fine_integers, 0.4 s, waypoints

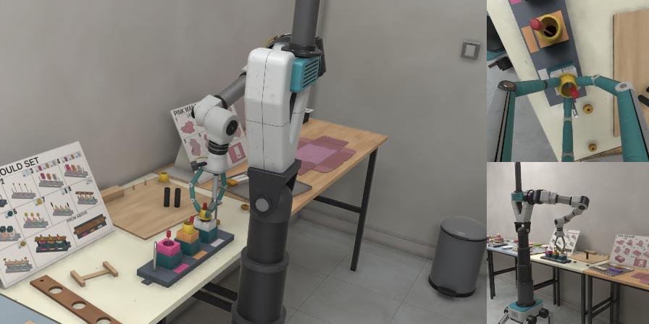R 281 -255 913, 12 -2 -99, 60 -80 9, 25, tips 0 -18 198, 17 10 199, -16 9 199. Base. Camera -387 1265 1705, 32 -88 -35, -92 -38 9
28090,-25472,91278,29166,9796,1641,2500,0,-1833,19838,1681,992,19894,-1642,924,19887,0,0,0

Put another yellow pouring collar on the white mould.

27997,-25425,90036,29173,9796,1652,1058,0,-10,19245,-907,-495,18794,896,-722,18691,30,-79,2
